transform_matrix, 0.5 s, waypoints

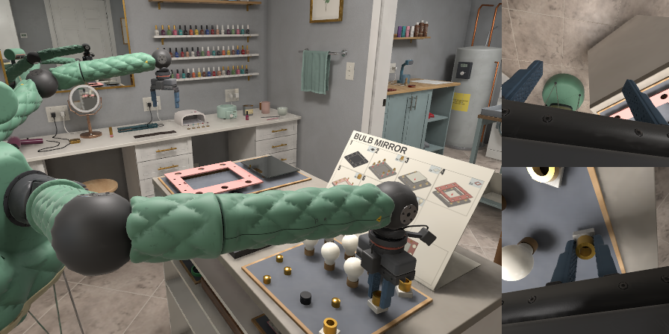R 83 -1072 46, 0 0 -100, -74 -68 0, 24. L 884 -82 249, 0 0 -100, 0 -100 0, 110. Base. Camera -561 -1033 552, 88 32 -35, 34 -94 -2
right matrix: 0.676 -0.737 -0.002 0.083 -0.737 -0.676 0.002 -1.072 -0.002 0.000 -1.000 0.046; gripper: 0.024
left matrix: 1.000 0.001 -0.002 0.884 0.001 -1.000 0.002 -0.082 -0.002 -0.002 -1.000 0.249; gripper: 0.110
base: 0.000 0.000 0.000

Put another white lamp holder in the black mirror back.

right matrix: 0.689 -0.725 -0.003 0.109 -0.725 -0.689 0.001 -1.022 -0.003 0.002 -1.000 0.127; gripper: 0.015
